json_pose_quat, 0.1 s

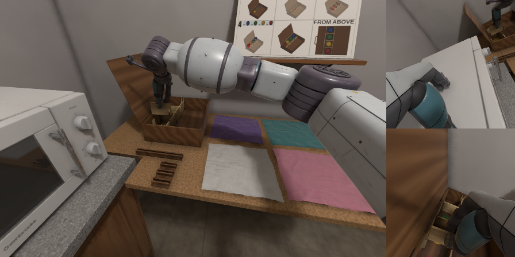R 921 -5 1060, 9 18 -98, 91 -41 0, 0, tips 21 47 153, 30 66 154, 6 68 154. L 495 428 1213, 0 0 -100, -100 0 0, 119, tips 21 14 152, 30 -130 154, 6 -130 154. Base. Head -12 31. Camera 247 -18 1328, 84 -17 -52, -20 -98 0
{"right": {"position": [0.921, -0.005, 1.060], "rotation": [0.054, -0.834, -0.542, -0.086], "gripper": 0.000, "thumb": [0.021, 0.047, 0.153], "index": [0.030, 0.066, 0.154], "middle": [0.006, 0.068, 0.154]}, "left": {"position": [0.495, 0.428, 1.213], "rotation": [0.000, -0.707, 0.707, 0.000], "gripper": 0.119, "thumb": [0.021, 0.014, 0.152], "index": [0.030, -0.130, 0.154], "middle": [0.006, -0.130, 0.154]}, "base": [0.000, 0.000, 0.000], "head": [-0.202, 0.549]}

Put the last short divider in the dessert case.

{"right": {"position": [0.930, -0.006, 1.051], "rotation": [0.052, -0.834, -0.542, -0.089], "thumb": [0.022, 0.062, 0.148], "index": [0.030, 0.055, 0.150], "middle": [0.006, 0.063, 0.152]}, "head": [-0.201, 0.550]}
